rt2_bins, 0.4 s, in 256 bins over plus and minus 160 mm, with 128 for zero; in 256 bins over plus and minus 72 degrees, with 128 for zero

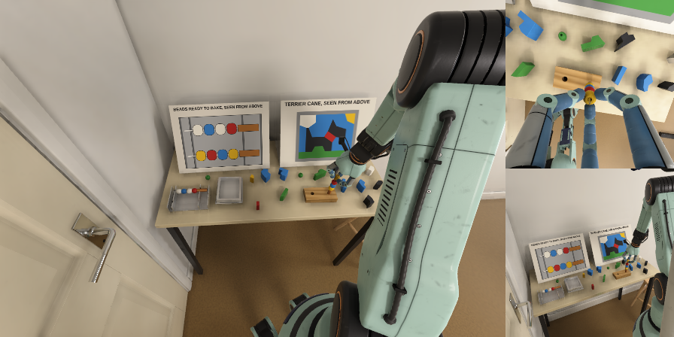R 332 -345 897, 25 -7 -97, -69 -71 -13, 16, tips 0 -17 147, 14 8 147, -13 7 145. Base. Camera 42 173 1519, 58 -31 -75, -47 -88 0

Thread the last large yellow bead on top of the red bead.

0 128 128 122 128 128 128 254 128 128 128 128 128 128 128 128 128 128 128 128
